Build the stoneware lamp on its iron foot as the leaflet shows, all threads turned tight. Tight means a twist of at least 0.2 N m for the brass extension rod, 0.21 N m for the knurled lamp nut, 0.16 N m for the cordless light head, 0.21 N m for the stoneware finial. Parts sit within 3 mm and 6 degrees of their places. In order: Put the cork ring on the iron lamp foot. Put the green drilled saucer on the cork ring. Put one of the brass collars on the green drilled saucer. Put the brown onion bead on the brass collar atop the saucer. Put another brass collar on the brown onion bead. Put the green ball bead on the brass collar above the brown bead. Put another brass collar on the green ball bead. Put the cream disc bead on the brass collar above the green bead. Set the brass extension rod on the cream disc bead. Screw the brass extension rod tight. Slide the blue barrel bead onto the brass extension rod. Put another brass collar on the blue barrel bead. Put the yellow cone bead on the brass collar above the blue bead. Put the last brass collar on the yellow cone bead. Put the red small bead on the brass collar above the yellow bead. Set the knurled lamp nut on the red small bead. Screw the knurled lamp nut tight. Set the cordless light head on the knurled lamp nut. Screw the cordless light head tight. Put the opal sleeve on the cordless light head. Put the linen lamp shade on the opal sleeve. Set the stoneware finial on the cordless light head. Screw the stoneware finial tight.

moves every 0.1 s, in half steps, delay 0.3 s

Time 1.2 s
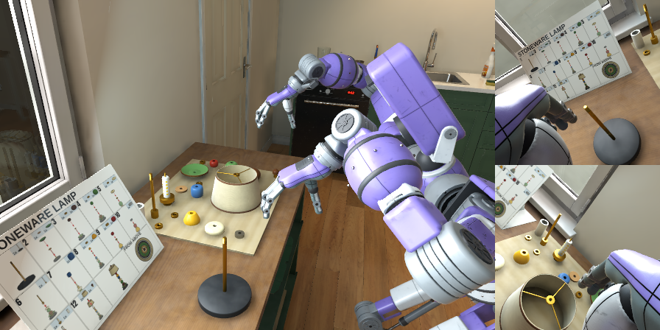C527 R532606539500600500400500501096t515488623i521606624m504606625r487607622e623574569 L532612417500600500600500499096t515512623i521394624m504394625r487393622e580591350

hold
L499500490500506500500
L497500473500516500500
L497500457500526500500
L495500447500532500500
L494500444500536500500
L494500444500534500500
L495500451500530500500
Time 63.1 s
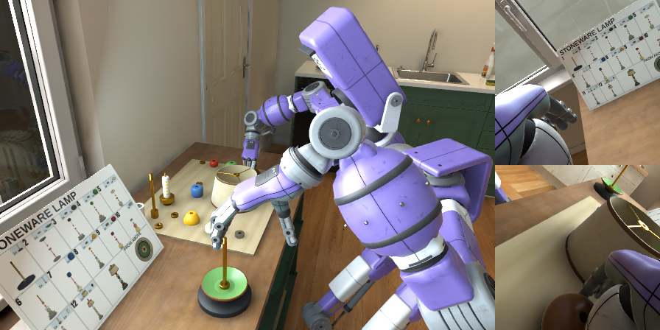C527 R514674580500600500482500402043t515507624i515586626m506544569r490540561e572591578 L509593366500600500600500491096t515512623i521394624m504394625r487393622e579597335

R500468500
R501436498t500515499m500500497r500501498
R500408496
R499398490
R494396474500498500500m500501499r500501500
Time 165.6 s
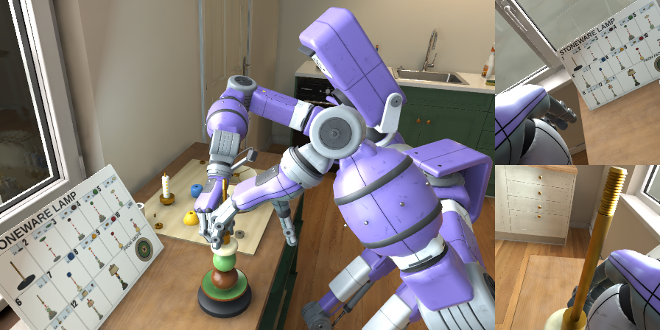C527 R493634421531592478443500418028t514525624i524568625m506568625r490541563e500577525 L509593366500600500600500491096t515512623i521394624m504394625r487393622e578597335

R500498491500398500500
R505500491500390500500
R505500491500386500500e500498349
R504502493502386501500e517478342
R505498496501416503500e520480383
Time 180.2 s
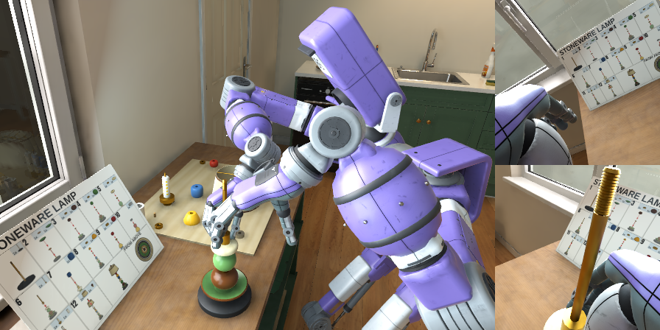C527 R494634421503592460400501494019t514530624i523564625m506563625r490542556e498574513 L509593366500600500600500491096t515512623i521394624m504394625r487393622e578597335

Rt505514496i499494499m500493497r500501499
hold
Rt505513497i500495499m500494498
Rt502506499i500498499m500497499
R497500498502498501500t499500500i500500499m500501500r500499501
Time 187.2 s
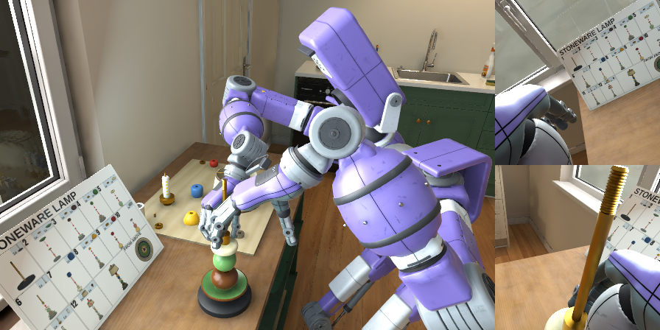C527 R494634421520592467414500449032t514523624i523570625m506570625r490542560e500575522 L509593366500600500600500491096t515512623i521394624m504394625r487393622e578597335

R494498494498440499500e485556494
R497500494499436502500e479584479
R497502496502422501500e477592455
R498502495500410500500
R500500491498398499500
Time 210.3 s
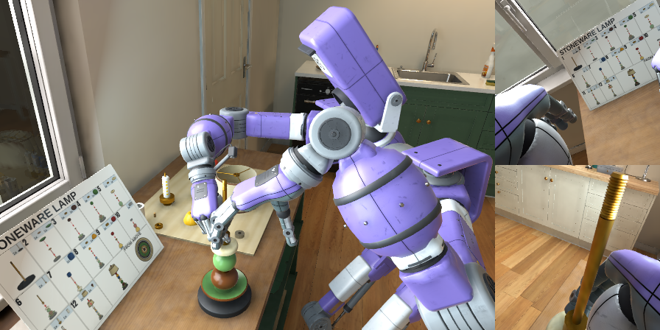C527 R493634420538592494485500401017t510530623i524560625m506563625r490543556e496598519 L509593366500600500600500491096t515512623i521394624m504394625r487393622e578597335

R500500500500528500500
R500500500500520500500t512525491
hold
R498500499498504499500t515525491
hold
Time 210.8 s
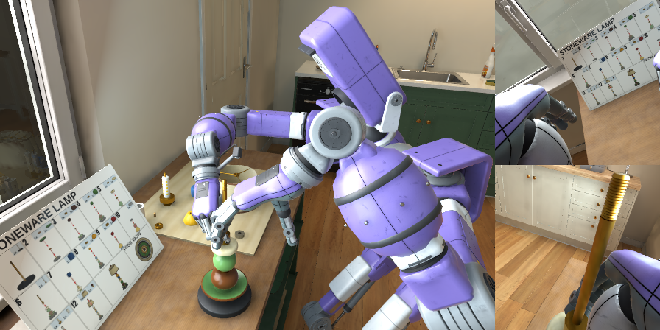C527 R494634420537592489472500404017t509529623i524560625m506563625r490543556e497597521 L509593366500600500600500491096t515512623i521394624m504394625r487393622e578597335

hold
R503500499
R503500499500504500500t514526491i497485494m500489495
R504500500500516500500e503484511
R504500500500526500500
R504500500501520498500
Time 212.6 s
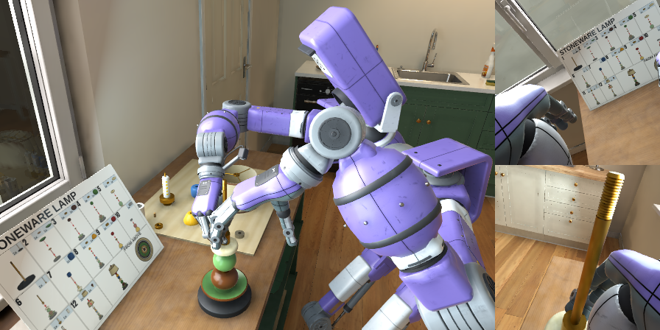C527 R493634420535592483458500409021t509527623i524563626m506563625r490543556e498594524 L509593366500600500600500491096t515512623i521394624m504394625r487393622e578597335

Rt503498501r500499505
Rt502501501i499501500r500499506
hold
Rr500499504
R487490507t501501500
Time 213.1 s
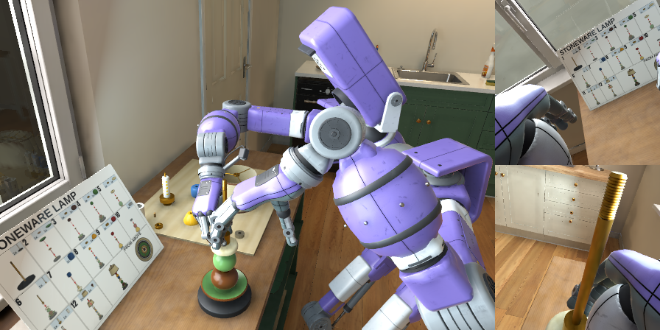C527 R493634420535592483457500410033t514522624i524570626m506570625r490542560e498594524 L509593366500600500600500491096t515512623i521394624m504394625r487393622e578597335

R465472517
R449460534500502500500
R445456549
R452472570500506500500
R467502589500508500500e532504570
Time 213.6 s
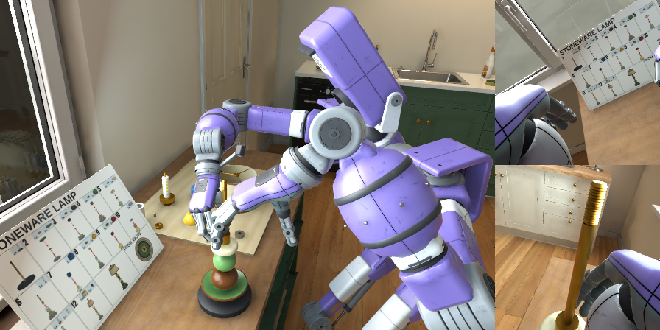C527 R490631422535592483457500410031t515524625i523570626m506570625r490540566e498593525 L509593366500600500600500491096t515512623i521394624m504394625r487393622e578597335

R479526600500510500500e542510581
R480532601500510500500e545514575
R480534601500510500500e548516570
R480534601500510500500e551514565
R482534602501510498500e552510559
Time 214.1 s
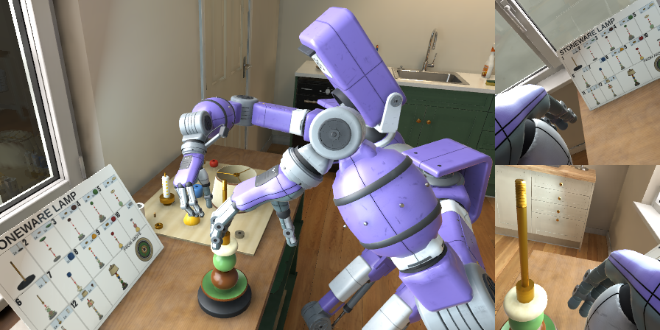C527 R479628442534592481452499412031t515524625i523570626m506570625r490540566e504594540 L509593366500600500600500491096t515512623i521394624m504394625r487393622e578597335

R481532599501510498500e551508552
R480532601500510500500e552506547
R480532601500510500500e548502541
R480534601501510498500
R480532598501510498500
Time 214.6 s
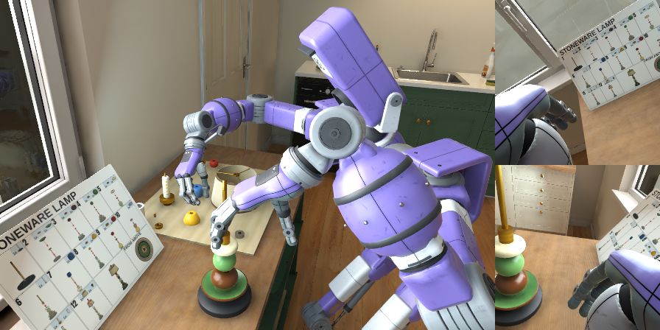C527 R473637470532592477443499418031t515524625i523570626m506570625r490540566e518597557 L509593366500600500600500491096t515512623i521394624m504394625r487393622e578597335

R480532601500510500500
R480532601500510500500
R481532599500510500500
R481532599501510498500
R481532599501510498500
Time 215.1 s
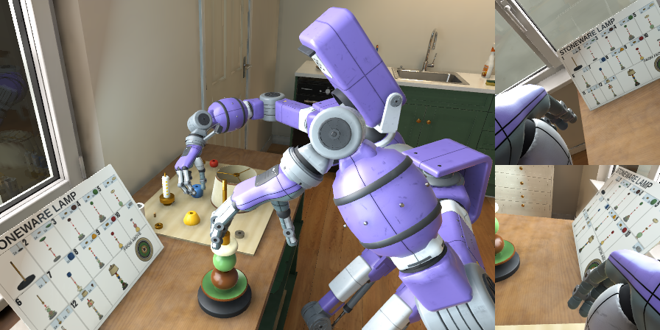C527 R467646497530592473436499423031t515524625i523570626m506570625r490540566e531598567 L509593366500600500600500491096t515512623i521394624m504394625r487393622e578597335

R481534599500510500500
R481534599500510500500
R480534601500510500500
R483528589502508501500
R486522570503506499500
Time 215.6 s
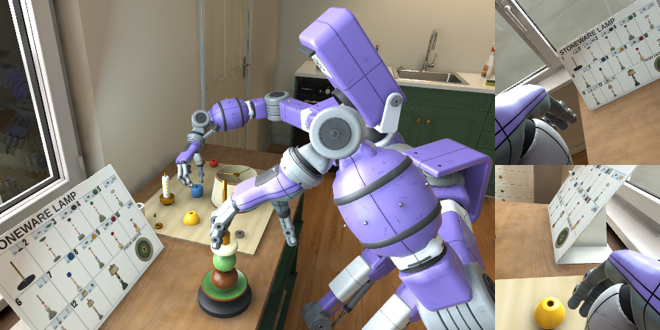C527 R462655525528591470429499430031t515524625i523570626m506570625r490540566e535598569 L509593366500600500600500491096t515512623i521394624m504394625r487393622e578597335

R491516545501504498500
R496506519
R500502504
hold
hold
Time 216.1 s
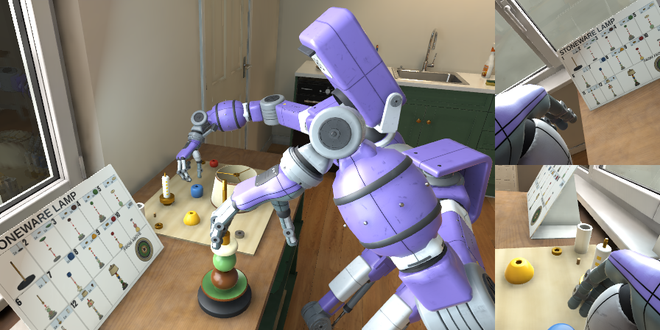C527 R458661546526591468424499435031t515524625i523570626m506570625r490540566e531601567 L509593366500600500600500491096t515512623i521394624m504394625r487393622e578597335

Rt500499500i500501500m500499500
Rt500491502i499510502m499492496
Rt500479501i496523501m499481479
Rt500470499i494528499m500476461
Rt500474497i494524496m501485459
Rt500484497i495513497m501496476
Rm501498491
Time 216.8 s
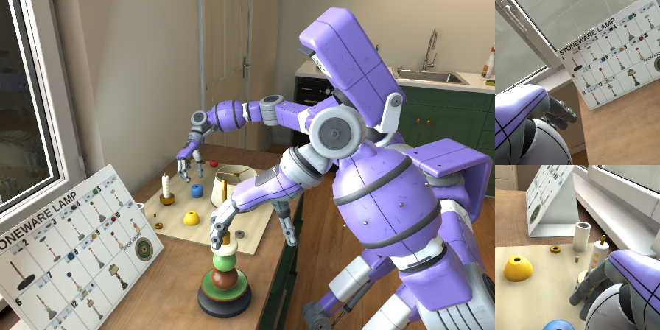C527 R458662547526591468424499435041t515514626i522582628m505559617r490540566e531601567 L509593366500600500600500491096t515512623i521394624m504394625r487393622e578597335

Rm500499495
hold
hold
hold
hold
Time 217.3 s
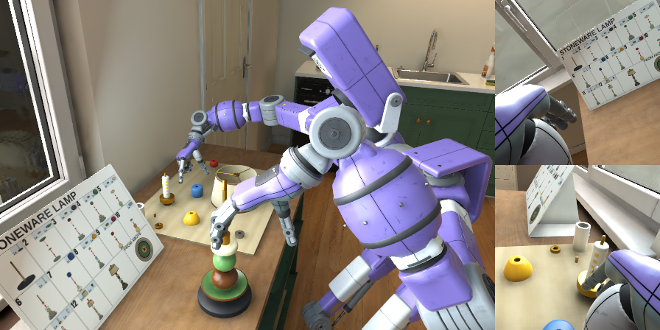C527 R458662547526591468424499435071t515488623i515605624m506543577r490540566e531601567 L509593366500600500600500491096t515512623i521394624m504394625r487393622e578597335

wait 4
Ri500498501
R501504498t500506501i500488502
R503508495t500511502i500483502
R506508494502502501500t500512501i500486500
R506508494t500512500i500491500
R505508496t500510500i500496500
R505508496t500501500i500496500
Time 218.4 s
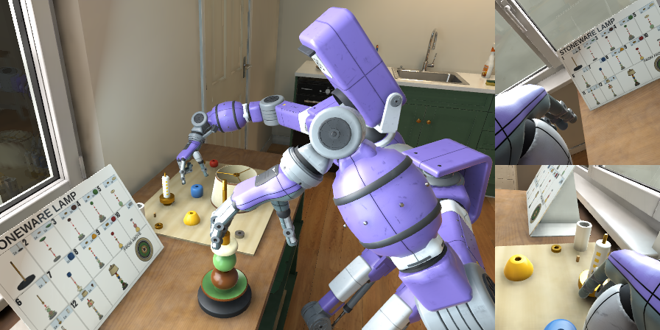C527 R458663546526591468424499435056t515496625i515591626m506543574r490540566e531601567 L509593366500600500600500491096t515512623i521394624m504394625r487393622e578597335

R505510496t501509500i501487499m500500498r500500498
R505510496501500498500t500503500i500499500m500500501r501500500
R504512497i500504500m500500501r500500501
R504514497r500500501
R501514498
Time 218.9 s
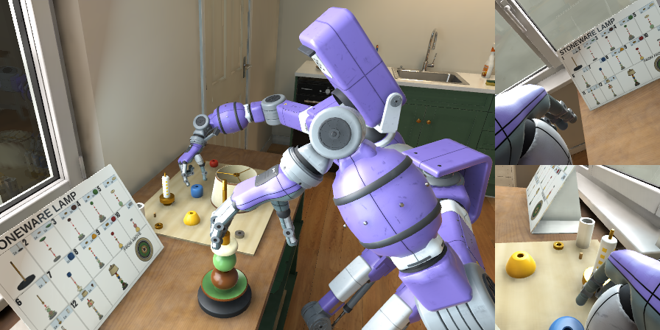C527 R459665545526591469423500436037t515509625i516578625m506543573r490540565e533601568 L509593366500600500600500491096t515512623i521394624m504394625r487393622e578597335

R501514498
R500516500
R500516500
R500516500
R500516500e493498496
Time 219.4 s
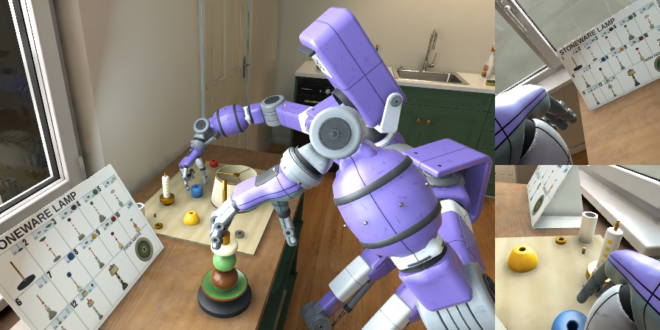C527 R460669544526591469423500436040t515509625i515584625m506543574r490540566e533602567 L509593366500600500600500491096t515512623i521394624m504394625r487393622e578597335

R500518500
R498516499
R500512500
hold
hold
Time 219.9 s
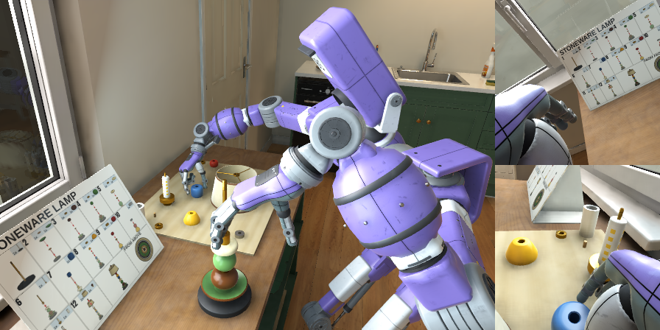C527 R460674544526591469423500436040t515509625i515585625m506543574r490540566e531603566 L509593366500600500600500491096t515512623i521394624m504394625r487393622e578597335

Rt500502500i500497500
Rt500504500i500495500
Rt500504500i500495500
Rt500503500i500495500
Rt500503500i500495500
Rt500503500i500495500
Rt500504500i500495500
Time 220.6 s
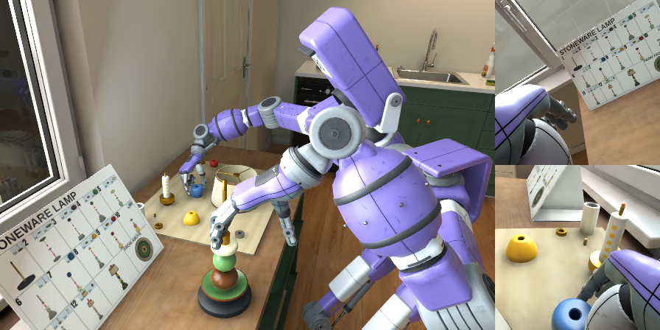C527 R460675544526591469423500436034t515512625i515580625m506543574r490540566e531603566 L509593366500600500600500491096t515512623i521394624m504394625r487393622e578597335

Rt500504500i499500500
Rt500500499i500501500
Rt500505499i500494499m500500499r500500499
Rt501510498i501488498m500500497r500500497
Rt501515498i502484497
Rm500500497r500500497
Rt501515498m500500497r500500497
Rm500500497r500500497
Ri501485497m500500497r500500497
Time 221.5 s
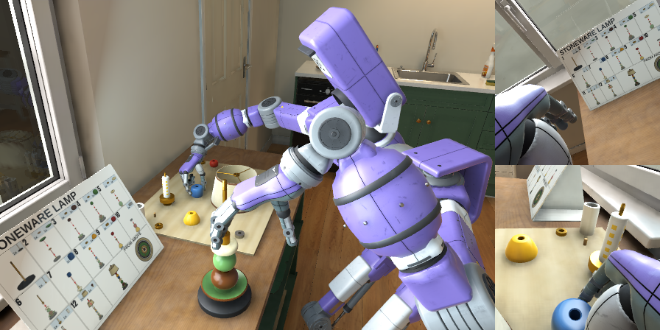C527 R460675544526591469423500436027t515517624i515574625m506543572r490540563e531603566 L509593366500600500600500491096t515512623i521394624m504394625r487393622e578597335

hold
R500494500m500500497r500501497
R501468498
R503440490m500500497
R508428465500498500500r500501499
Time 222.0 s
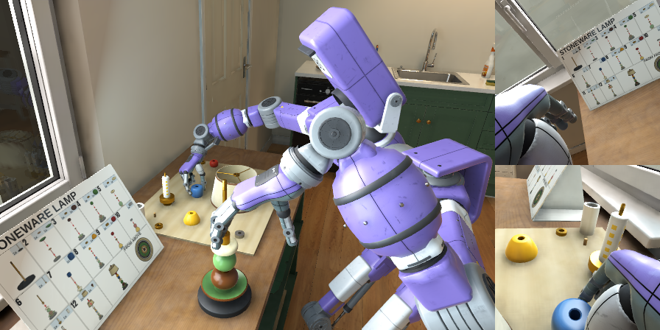C527 R460675544526591469423501436027t515517624i515574625m506543567r490540559e531603566 L509593366500600500600500491096t515512623i521394624m504394625r487393622e578597335

R513428436500496500500
R517434420500494500500m500501499r500501499
R517440416500494500500
R516442413498494499500
R517442411498494499500
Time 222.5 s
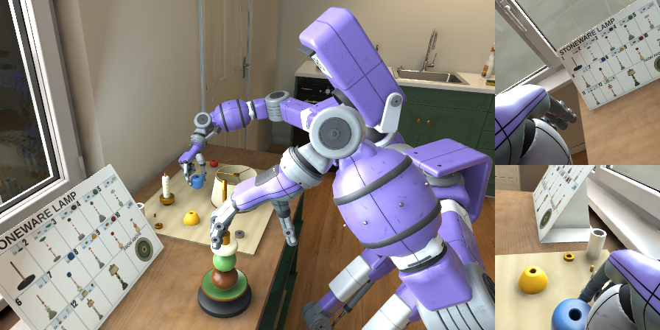C527 R462658534527592470425501434027t515517624i515574625m506544564r490542557e536598570 L509593366500600500600500491096t515512623i521394624m504394625r487393622e578597335

R518442414499494502500
R517444416499494502500
R518444414498494499500
R516444413498494499500
R516444413498494499500
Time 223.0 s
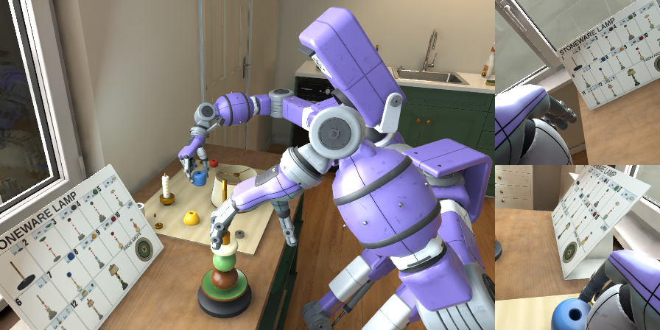C527 R467643511528592472428500430027t515517624i515574625m506544563r490542556e538596571 L509593366500600500600500491096t515512623i521394624m504394625r487393622e578597335

R518444414498494499500
R518444414498494499500e457490474
R518444414500494500500e455486470
R516444413500494500500e450484463
R516444413500494500500
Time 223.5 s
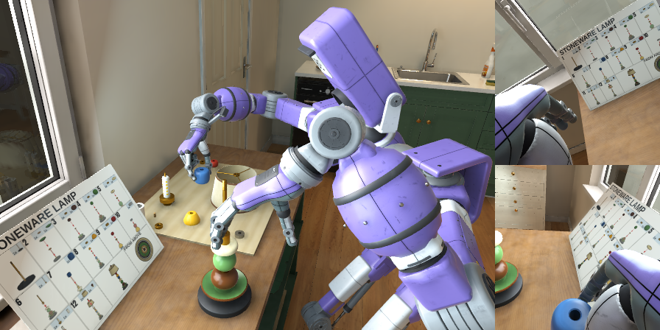C527 R472627487530592473432500426027t515517624i515574625m506544563r490542556e530596566 L509593366500600500600500491096t515512623i521394624m504394625r487393622e578597335

R519442412500494500500
R519442412498494499500
R518442414497494501500
R516442413499494502500
R517442411500496500500
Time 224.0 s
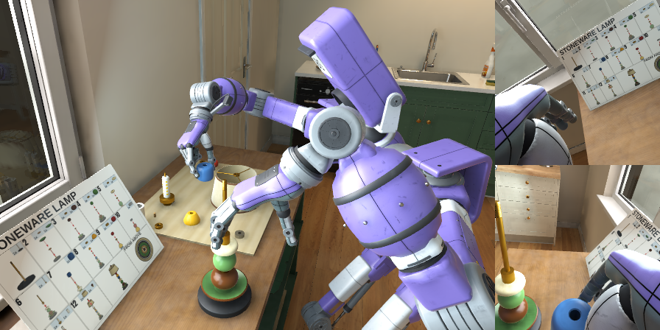C527 R478612463532592475437501422027t515517624i515574625m506544563r490542556e517592555 L509593366500600500600500491096t515512623i521394624m504394625r487393622e578597335

R517444411500496500500e459460425
R518444414500494500500e467460427
R519444417497494501500e473460425
R516454431497496501500e482464437
R510466449e487476449
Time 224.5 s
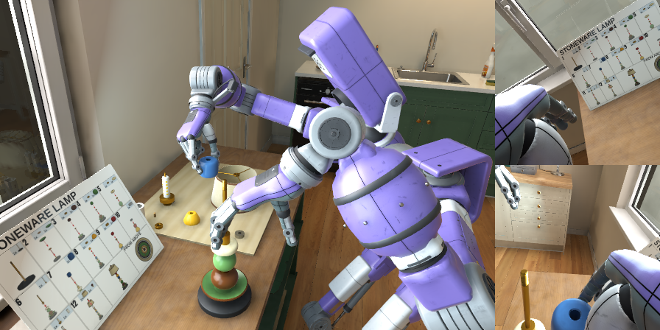C527 R482596439533592477441501419027t515517624i515574625m506544563r490542556e504584537 L509593366500600500600500491096t515512623i521394624m504394625r487393622e578597335

R506482473500498500500e493488471
hold
R500500500
hold
hold
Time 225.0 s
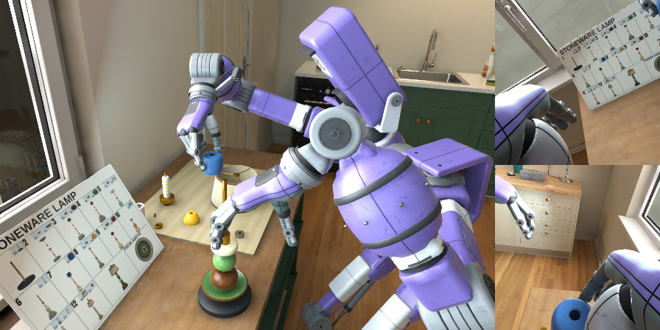C527 R486587425534592478444501417027t515517624i515574625m506544563r490542556e499576522 L509593366500600500600500491096t515512623i521394624m504394625r487393622e578597335

hold
R520498488
R538500477
R535504478501500498500
R521510487
R510514494
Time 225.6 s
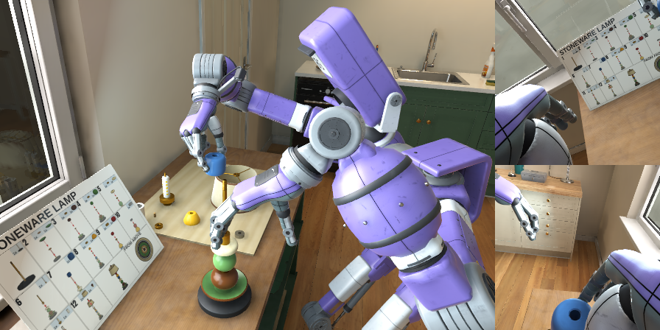C527 R489587423533591477444500417027t515517624i515574625m506544563r490542556e499576521 L509593366500600500600500491096t515512623i521394624m504394625r487393622e578597335

R503520499
R499532502
R500546500
R500562500e498528515
R500580500e499532518
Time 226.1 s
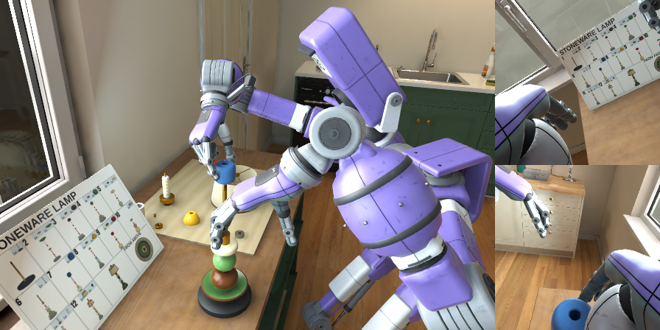C527 R493591420534591478444501417027t515517624i515574625m506544563r490542556e499576520 L509593366500600500600500491096t515512623i521394624m504394625r487393622e578597335

R499586502e499534518
R500586500
R500578500
R500568500
R500550500
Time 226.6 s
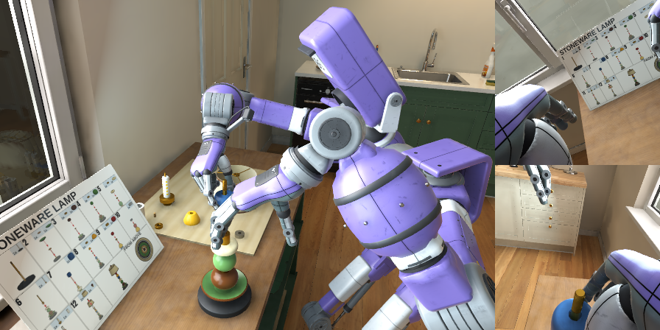C527 R493611421534591478444501417027t515517624i515574625m506544563r490542556e498584524 L509593366500600500600500491096t515512623i521394624m504394625r487393622e578597335

R500530500
R500514500
hold
hold
Rt501514498i502488498r500501500
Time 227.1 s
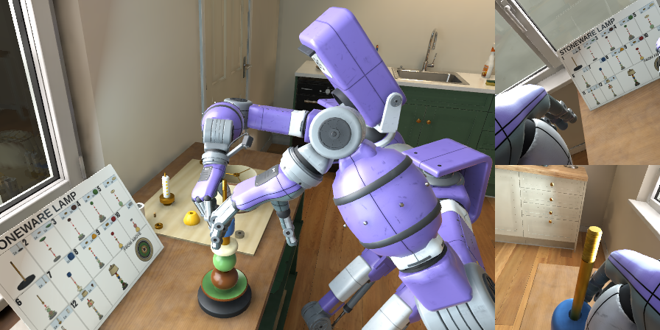C527 R493626420534591478444501417027t515517624i515574625m506544563r490542556e498592526 L509593366500600500600500491096t515512623i521394624m504394625r487393622e578597335

Rt501505501i501499502m500500501
Rt500490502i500511502m500499505r500499503
Rt501478501i500524500m500499509r500499505
Rt500473498i500527497m500500509r500497507
Rt500481496i500519496m500500506r500498507
hold
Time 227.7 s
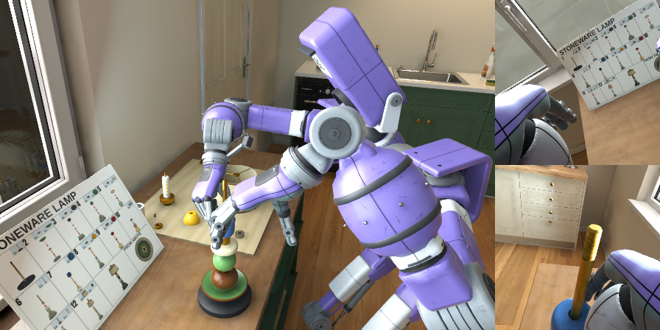C527 R493625421534591478444501417035t515512626i515581627m506544567r490542558e498592526 L509593366500600500600500491096t515512623i521394624m504394625r487393622e578597335

Rt500497499
hold
hold
hold
hold
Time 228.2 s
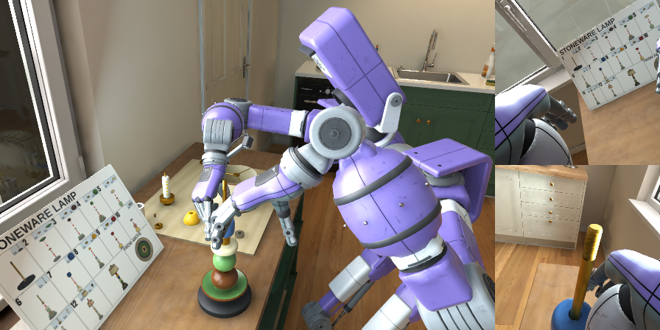C527 R493626420534591478444501417070t515489623i515604624m506543574r490540566e498593526 L509593366500600500600500491096t515512623i521394624m504394625r487393622e578597335

R491474509t500510501i500495501
R477450517t500515501i500489501
R456448533501498503500t500514498i500488500
R443466549502494508500t500511493
R441502561504486514500t501512485i500492490e515502536
R447536567505478519500t501510485i501488482
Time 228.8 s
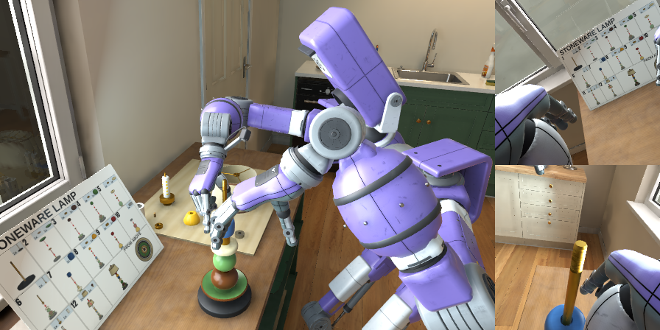C527 R490620422534591478444501417058t515497624i515597626m506543574r490540566e498591527 L509593366500600500600500491096t515512623i521394624m504394625r487393622e578597335

R450552569503476523500t501510489i501490484
R450556569505476524500t500504496i501492492
R451554567505478524500t500503499i500497499
R451554567505476524500i500499500
R448554569505476524500t500504499i500498499m500500499r500500499
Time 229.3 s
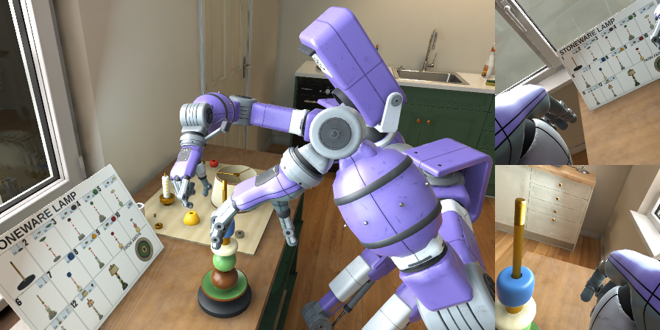C527 R475623439523596484457496410029t516516608i516578609m506543574r490540566e502593535 L509593366500600500600500491096t515512623i521394624m504394625r487393622e578597335

R448554569505476524500t500501500i500498500m500501500r500500501e515516522
R449556570505476524500i500498500m500501500r500500501e513512518
R450554569507478524500t500503499i500495499m500500498r500501498
R448550572507476524500t500499500i500499500m500499500r500501500
R447540574504476525500t501500500i500501500
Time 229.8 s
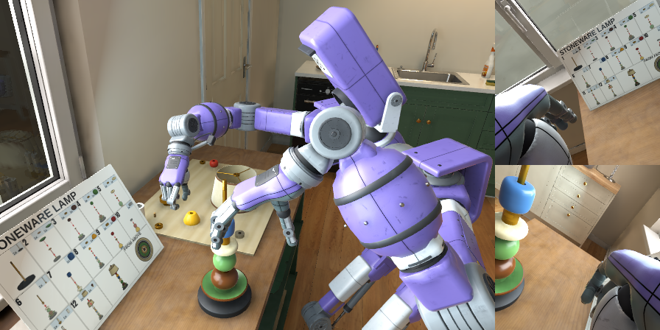C527 R460638458504600492479493403023t516521606i516573607m506544574r490540565e507600543 L509593366500600500600500491096t515512623i521394624m504394625r487393622e578597335

R446530577504476525500t500499500r500499501
R445520579507476524500
R447526574506478522500
R454540562505482519500
R470558538504488514500e496516491
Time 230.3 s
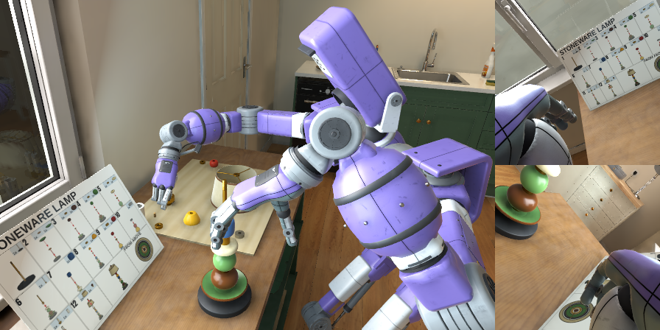C527 R445650478483598494503495400022t517521606i517572607m506543574r490541566e509605546 L509593366500600500600500491096t515512623i521394624m504394625r487393622e578597335

R485574519e497520489
R493570508
R499558502
R502534501
hold
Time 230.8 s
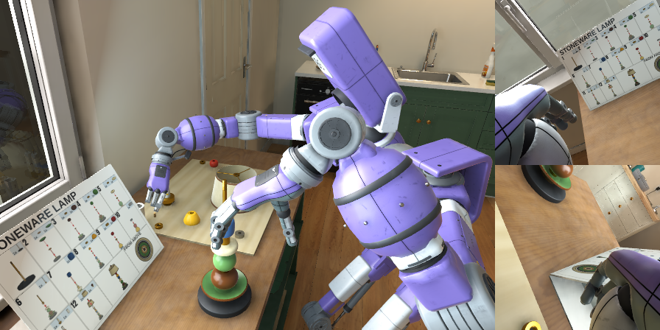C527 R434663492470595494517500401022t516521606i517573607m506543574r490540566e509609544 L509593366500600500600500491096t515512623i521394624m504394625r487393622e578597335

R500500500
hold
R500504500
R500520500
R500538500500498500500
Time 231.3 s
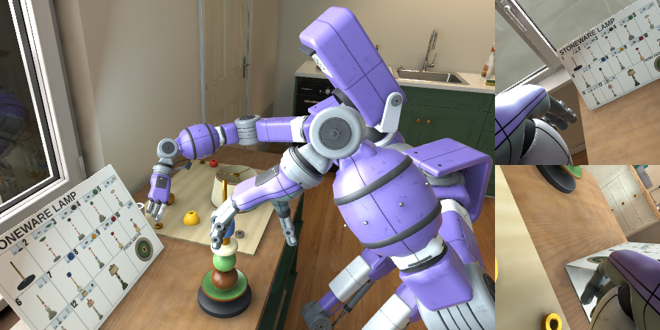C527 R434671492470595495517500401022t516521606i517573607m506543574r490540566e509612543 L509593366500600500600500491096t515512623i521394624m504394625r487393622e578597335

R499544497
R499538497
R500528500
R500518500
R500510500
